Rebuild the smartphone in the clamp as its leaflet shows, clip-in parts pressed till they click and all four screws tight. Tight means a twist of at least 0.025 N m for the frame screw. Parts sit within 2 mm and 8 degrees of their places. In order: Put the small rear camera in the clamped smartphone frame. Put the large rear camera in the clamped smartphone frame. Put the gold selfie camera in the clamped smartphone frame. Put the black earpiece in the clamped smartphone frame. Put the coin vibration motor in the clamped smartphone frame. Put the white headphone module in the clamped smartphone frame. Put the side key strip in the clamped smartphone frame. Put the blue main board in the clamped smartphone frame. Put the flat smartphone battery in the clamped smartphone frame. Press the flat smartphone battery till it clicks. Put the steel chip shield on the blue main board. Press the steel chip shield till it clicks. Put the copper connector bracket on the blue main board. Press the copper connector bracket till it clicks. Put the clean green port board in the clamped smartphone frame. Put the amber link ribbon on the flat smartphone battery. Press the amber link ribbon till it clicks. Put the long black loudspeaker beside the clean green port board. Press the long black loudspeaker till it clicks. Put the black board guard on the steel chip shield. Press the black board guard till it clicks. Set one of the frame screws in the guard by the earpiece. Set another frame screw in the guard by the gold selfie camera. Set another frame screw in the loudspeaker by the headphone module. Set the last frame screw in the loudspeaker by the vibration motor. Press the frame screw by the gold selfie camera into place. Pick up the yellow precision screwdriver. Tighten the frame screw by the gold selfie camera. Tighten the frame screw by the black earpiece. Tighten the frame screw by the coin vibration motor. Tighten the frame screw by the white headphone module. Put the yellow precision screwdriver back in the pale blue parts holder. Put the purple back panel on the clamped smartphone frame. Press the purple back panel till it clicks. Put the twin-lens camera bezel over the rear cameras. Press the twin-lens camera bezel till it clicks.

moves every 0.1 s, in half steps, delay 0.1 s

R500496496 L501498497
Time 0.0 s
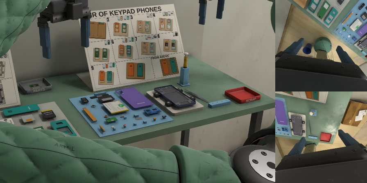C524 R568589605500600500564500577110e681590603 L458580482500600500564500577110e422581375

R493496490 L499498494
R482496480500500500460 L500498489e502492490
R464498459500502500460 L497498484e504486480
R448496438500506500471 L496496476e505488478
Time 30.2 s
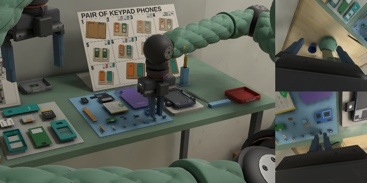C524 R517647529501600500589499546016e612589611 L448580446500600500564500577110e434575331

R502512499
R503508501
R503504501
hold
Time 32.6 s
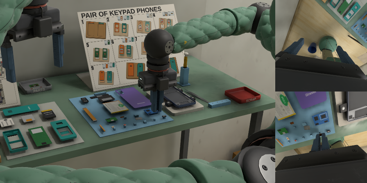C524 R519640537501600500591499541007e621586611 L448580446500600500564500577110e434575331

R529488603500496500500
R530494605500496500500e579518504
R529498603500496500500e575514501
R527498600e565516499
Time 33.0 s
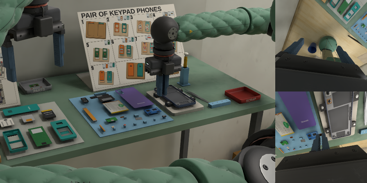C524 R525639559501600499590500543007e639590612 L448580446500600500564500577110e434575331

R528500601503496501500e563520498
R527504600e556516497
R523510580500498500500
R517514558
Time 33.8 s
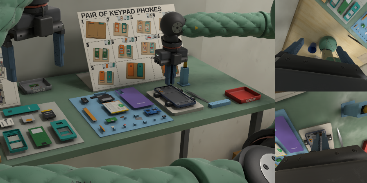C524 R532645585501600500589500545007e656596611 L448580446500600500564500577110e434575331

hold
hold
hold
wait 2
R498496496
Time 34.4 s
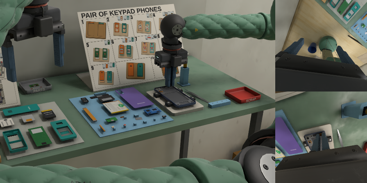C524 R532645585500600500589500545007e656596611 L448580446500600500564500577110e434575331

hold
R501498497
hold
hold
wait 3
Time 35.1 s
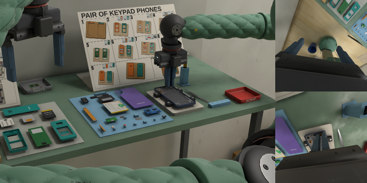C524 R532645585500600500589500545007e655596611 L448580446500600500564500577110e434575331

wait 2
R502500499
R502504499
R502506499
R501504497500500500504
hold
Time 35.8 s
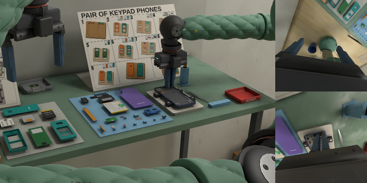C524 R532647585501600500589500545007e655596611 L448580446500600500564500577110e434575331

hold
hold
hold
hold
R499494498
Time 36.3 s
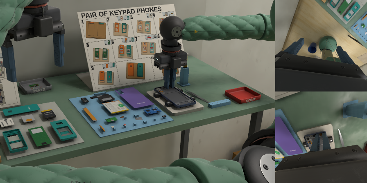C524 R532647585501600500589500545011e655596611 L448580446500600500564500577110e434575331

R497492497500498500489
R497492499
hold
hold
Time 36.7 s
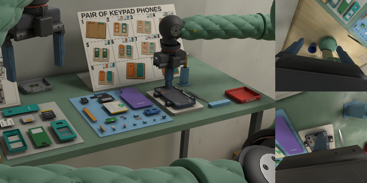C524 R531646585501600500589500546000e654596611 L448580446500600500564500577110e434575331

hold
R501502497
R501506497
R502504499
hold
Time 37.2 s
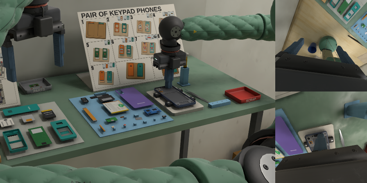C524 R531647585501600500589500546000e654597611 L448580446500600500564500577110e434575331

hold
R502490499
R502478495501500502521
R498468477
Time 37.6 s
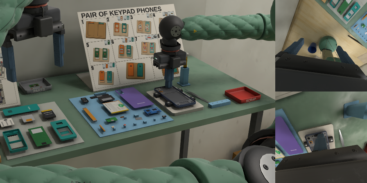C524 R531645585500600500589500546000e655596611 L448580446500600500564500577110e434575331

R497464455
R494470428e460482503
R490482410500502500500e449480503
R489490402e443484504
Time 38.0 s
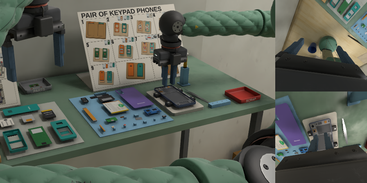C524 R529639568500600500589500545021e648592612 L448580446500600500564500577110e434575331

R490496399e435488503
R491498401e433488502
R491500401500500500500e428490501
R492504405e425492499
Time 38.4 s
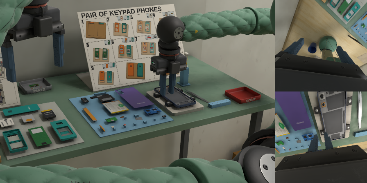C524 R526640546500600501589499545021e635589612 L448580446500600500564500577110e434575331

R493510411e429492497
R496518436
R496524458
R500522480498502501500
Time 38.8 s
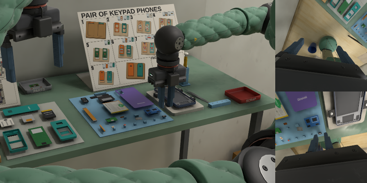C524 R525644533500600501589499545021e623588612 L448580446500600500564500577110e434575331

R504518494
R504514500
R503508501
R502502499
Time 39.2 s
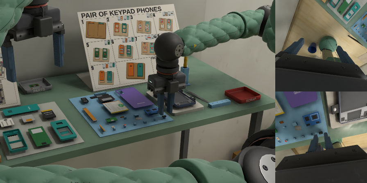C524 R525647533500600500590500544021e623590612 L448580446500600500564500577110e434575331

R502500499
hold
hold
hold
hold
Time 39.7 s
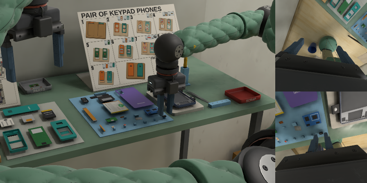C524 R525647533500600500590500544021e623590612 L448580446500600500564500577110e434575331

R503498501
R503498503
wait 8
R502504499500502500500
R502512499500504500500
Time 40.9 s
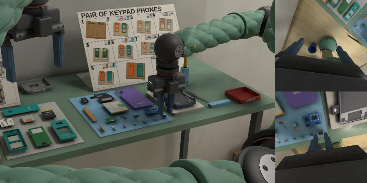C524 R525648533500600500590500544021e623590612 L448580446500600500564500577110e434575331

R502512499
R503508501
hold
hold
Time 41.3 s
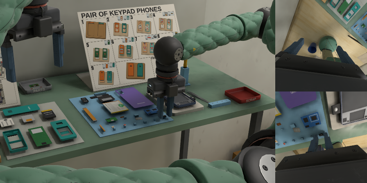C524 R525650533500600500590500543021e623591612 L448580446500600500564500577110e434575331

R504498498500500500489
hold
hold
hold
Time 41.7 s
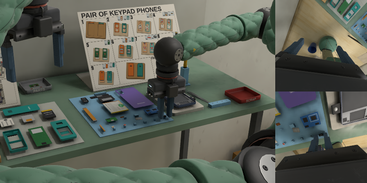C524 R525650533501600500590499543012e622591612 L448580446500600500564500577110e434575331

hold
hold
R503488501
R501476502
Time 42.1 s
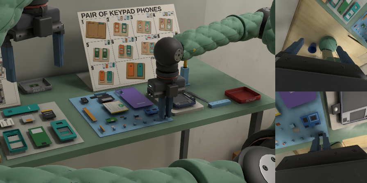C524 R525649533501600500590499543012e623591612 L448580446500600500564500577110e434575331

R502462510
R504452524e516480497
R507458554e539486500
R507472580500498500500
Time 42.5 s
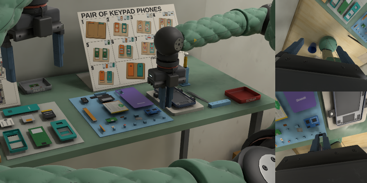C524 R525641540501600500590499543012e628587612 L448580446500600500564500577110e434575331

R507484593
R507492598500498500500
R507498598
R506500596e541510499
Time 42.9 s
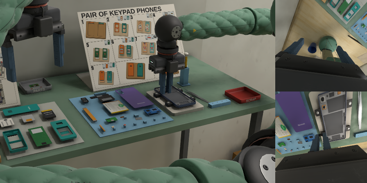C524 R527639564501600500590500544012e641591612 L448580446500600500564500577110e434575331

R507502593502498499500
R505504585
R504510568
R504514544
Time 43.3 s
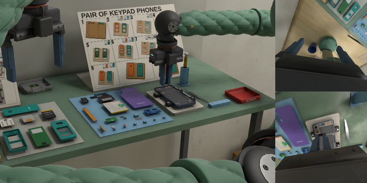C524 R527641579501600500589499545012e649593612 L448580446500600500564500577110e434575331

R503516525
R501514513
R502512504
R502508499
